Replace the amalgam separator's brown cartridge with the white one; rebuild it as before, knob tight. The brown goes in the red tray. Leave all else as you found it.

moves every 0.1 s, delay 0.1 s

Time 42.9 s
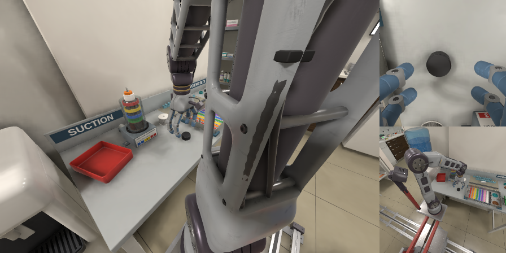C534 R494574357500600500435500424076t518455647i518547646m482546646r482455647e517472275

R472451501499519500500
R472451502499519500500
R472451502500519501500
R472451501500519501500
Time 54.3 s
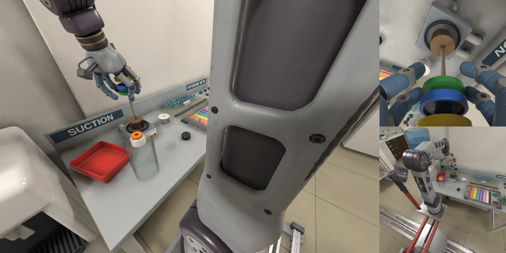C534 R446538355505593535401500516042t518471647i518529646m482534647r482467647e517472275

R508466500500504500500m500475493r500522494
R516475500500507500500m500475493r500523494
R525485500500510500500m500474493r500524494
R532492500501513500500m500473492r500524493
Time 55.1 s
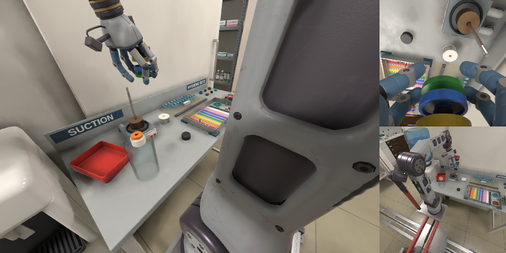C534 R465526355515593532410499544042t518471647i518529646m482534647r482466647e523472270

R521530501500516500500
R520531500500516500500m500469490r500529491
R520531500500516500500m500468490r500530491
R520531500500516500500m500467490
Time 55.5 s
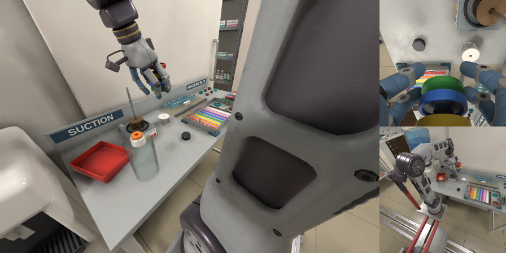C534 R475540355523593527424500565042t518471647i518529646m482533647r482466647e524472268

R520531500500516500500r500531490
R519532501500516500500m500466489r500532490
R520532501500516500500r500533489
R520532500500516500500m500465488r500534489
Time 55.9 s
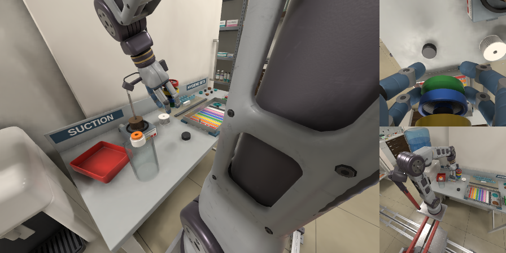C534 R483552356528594522439499579042t518471647i518529646m482533647r482466647e523472269

R520531500500516499500m500464488
R519531501500516499500r500535488
R516531501500513500500m500463487
R511531500500508500500m500462487r500536487
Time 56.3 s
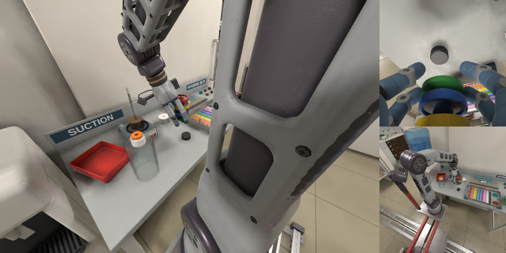C534 R491565356533593515459500591042t518471647i518529646m482533647r482466647e520472272

R505525500500504500500r500537487
R501519500m500461486r500538486
R500510500
R500504500r500539485
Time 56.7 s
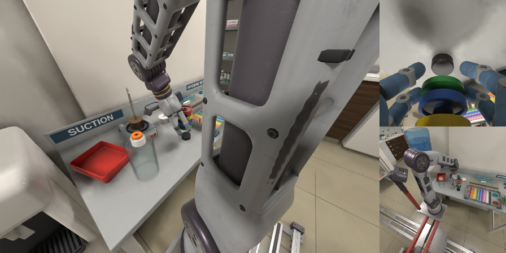C534 R493575355534593513464500593042t518471647i518529646m482533647r482466647e517472276

Rm500460486r500540485
Rm500460485
Rr500541484
hold
hold
R499499500
hold
Rm500460484
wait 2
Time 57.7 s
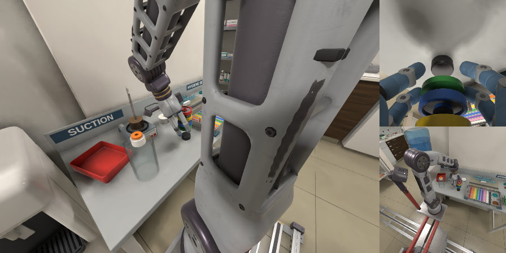C534 R493575355533593513464500593042t518471647i518529646m482533647r482467647e516472276

R501506500
R502512500500500499500
R502516500
R501517500t500497500i500502500m500462485r500539485
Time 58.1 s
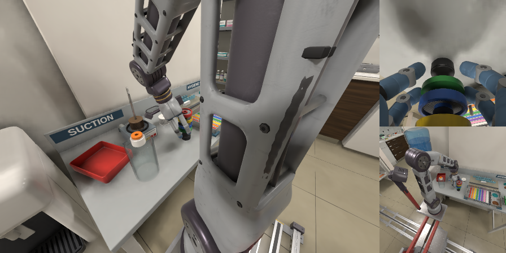C534 R493579355534593513464500593042t518471647i518529646m482533647r482467647e515472279

R501515500t500494500i500506500m500465487r500536487
R500511500t500491499i500509500m500469488r500532488
R500507500t500489500i500511500m500473490r500528490
R500505500t500489500i500512500m500478492r500523492
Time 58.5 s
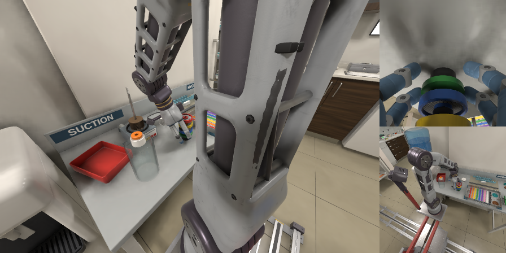C534 R494584355534593513464500593055t518464647i518535646m482533647r482467647e514472281

Rt500489500i500512500m500483495r500518495
Rt500491500i500510500m500487497r500513497
Rt500494500m500490498r500510498
Rm500493499r500507498
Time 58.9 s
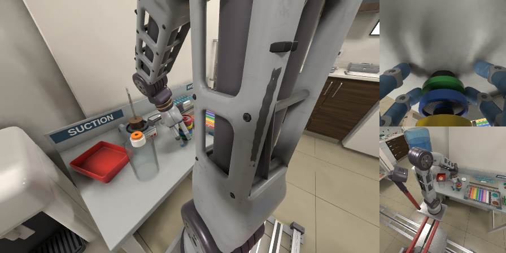C534 R494585355534593513464500593082t518451647i518549647m482534646r482466646e513472282

Rm500496500r500504499
Rm500499500r500501500
Rm500502501r500498500
Rm500504501r500495501
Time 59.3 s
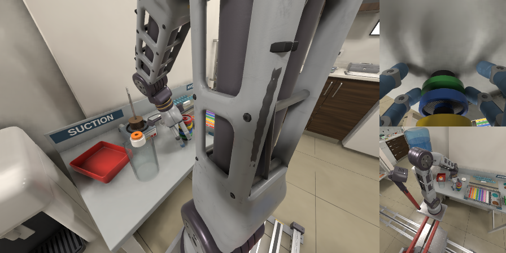C534 R494585355534593513464500593084t518450647i518550647m482536646r482465646e513472281

Rm500507501r500493501
Rm500511500r500489501
Rm500511500r500489500
Rm500509500
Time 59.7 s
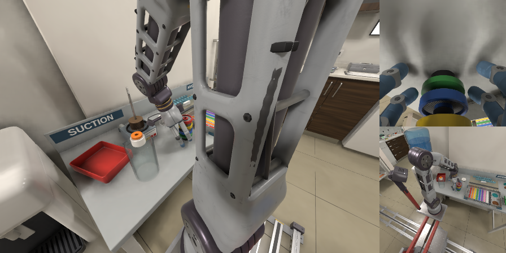C534 R494585355534593513464500593084t518450647i518550647m482544647r482456647e513472281

hold
R499500500r500497500
Rm500501499
R497497499r500499500
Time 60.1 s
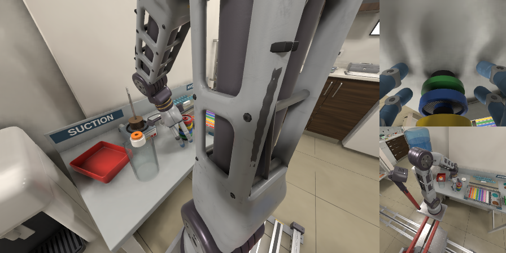C534 R493585355534593513464500593084t518450647i518550647m482550647r482450647e513472281

R494494498
R486486495
R478477491500499500500
R475465491500496500500
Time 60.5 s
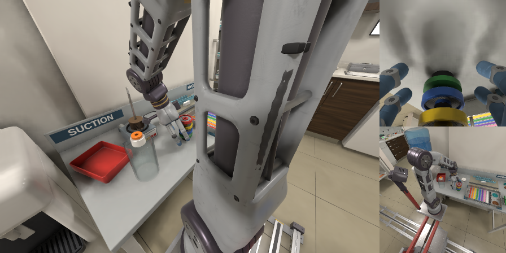C534 R489581354534593513464500593084t518450647i518550647m482550646r482450647e514472280

R477454495500492499500t500501500i500499500m500499500
R482446497501489499500t500504500i500496500m500495500r500504500
R484444499501487499500t500505500i500495500
R486444500501486499500i500495500m500494500r500505500
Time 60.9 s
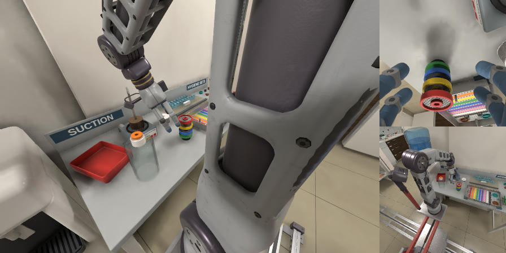C534 R480561352533593518453499588080t518452647i518548647m482548646r482451647e518472274

R486444500501486499500i500495500m500494500r500505500
R486444500501486499500t500501500i500495500r500505500
R486444500501486499500t500501500r500505500
R482446501501486499500t500503500r500503500
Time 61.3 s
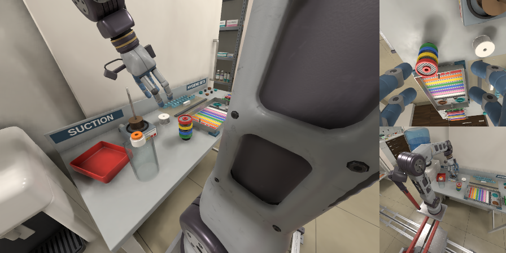C534 R474537352530592526436499577072t518455647i518542647m482542646r482457647e523472270

R478449501501486499500t500504500
R467462501501485499500t500505500i500492500m500492500r500508500
R455477502502485499500t500500499i500499500m500499500r500501500
R451497502502485498500t500501500i500501500r500499500
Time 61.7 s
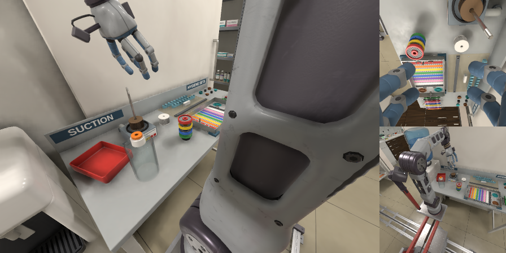C534 R463519353524591533421499561063t518459647i518538647m482539646r482461647e522472272

R456513502502485499500
R469531501501485499500
R483545501501485499500
R494554501501486500500
